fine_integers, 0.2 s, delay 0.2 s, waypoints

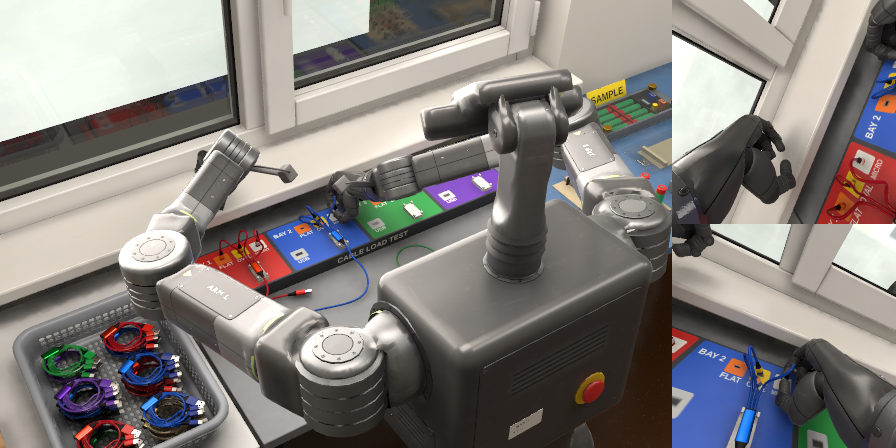R 621 -126 29, 17 25 -95, 98 -12 14, 0, tips 17 39 105, 19 53 107, 7 45 63, -10 43 56, -22 41 51. L 686 86 119, 20 23 -95, -87 49 -7, 5, tips 17 -32 106, 18 -61 108, 7 -43 74, -10 -40 66, -21 -39 59. Base. Camera -482 551 1160, 64 -39 -67, -52 -85 0
62096,-12585,2878,-22523,-20243,-4544,0,1722,3948,10524,1918,5285,10701,656,4535,6309,-1047,4319,5609,-2174,4142,5075,68583,8592,11905,-14446,24481,1396,522,1734,-3224,10640,1823,-6146,10759,659,-4347,7373,-1024,-4024,6629,-2111,-3923,5925,0,0,0

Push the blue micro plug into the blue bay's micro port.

61988,-12766,2100,-22532,-20234,-4501,24,2229,6467,8827,2606,2695,8227,655,4539,6304,-978,4256,5674,-2125,4042,5185,68577,8675,11893,-14449,24489,1410,498,1814,-3248,10632,1820,-6129,10758,657,-4353,7389,-1036,-4024,6560,-2075,-3926,5942,44,7,1
